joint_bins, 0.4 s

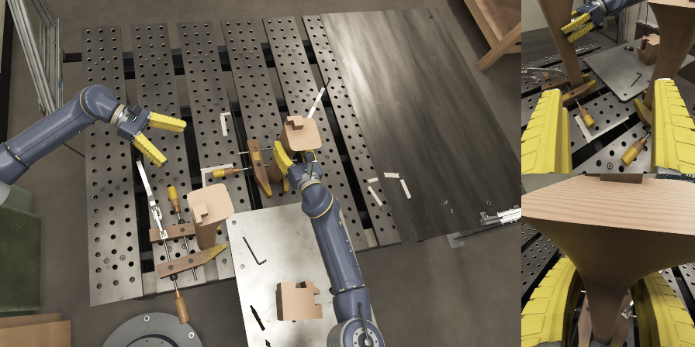R joints 78 37 -88 70 -56 10 -45, 881 -170 279, 74 62 -25, 63 -77 -5, 61. L joints 67 37 -60 70 -68 78 -91, 715 131 302, 2 -95 -30, -100 -5 7, 105. Camera 343 -154 1198, 41 3 -91, 37 -92 14

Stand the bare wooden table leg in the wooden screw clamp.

126 128 130 127 128 129 126 225 128 128 128 128 128 128 128 242
